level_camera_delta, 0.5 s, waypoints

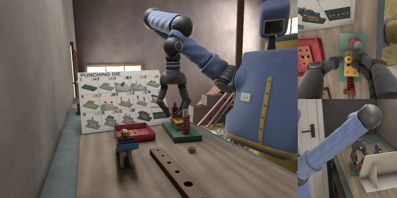R 97 187 832, 0 100 0, 99 0 13, 20, tips 0 -22 176, 15 21 178, -15 21 178. Camera 281, 0 15 99, 100 3 0

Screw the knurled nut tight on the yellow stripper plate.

R500503499500488500480t500514496i500490497m500490497
